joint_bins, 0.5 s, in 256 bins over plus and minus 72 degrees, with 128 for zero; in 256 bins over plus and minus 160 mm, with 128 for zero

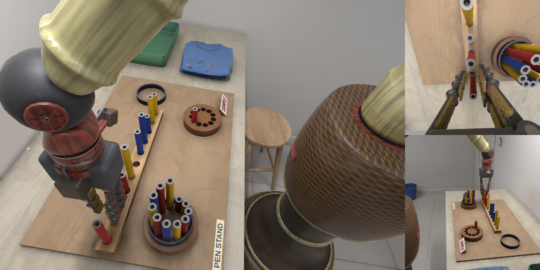R joints -31 41 12 82 0 46 -64, 611 352 109, 0 0 -100, -100 -9 0, 26. Torso joints 244. Camera 435 506 553, 7 -65 -75, -97 -23 10

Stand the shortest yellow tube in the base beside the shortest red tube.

128 131 129 127 128 125 128 19 128
